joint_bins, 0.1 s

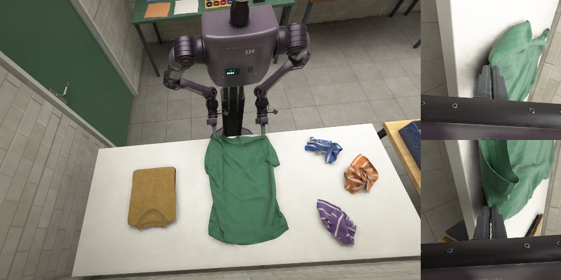R joints -23 29 -81 78 74 -8 -49, 161 -148 835, 82 -1 -57, 57 0 82, 2. L joints -36 29 -57 85 57 3 123, 189 173 835, 82 0 -58, 58 0 82, 2. Torso joints 943. Base. Camera 790 -112 2014, -45 -5 -89, 6 99 -9

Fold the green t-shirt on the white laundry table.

126 127 131 125 128 133 129 0 128 127 128 124 129 132 130 2 128 128 128 128
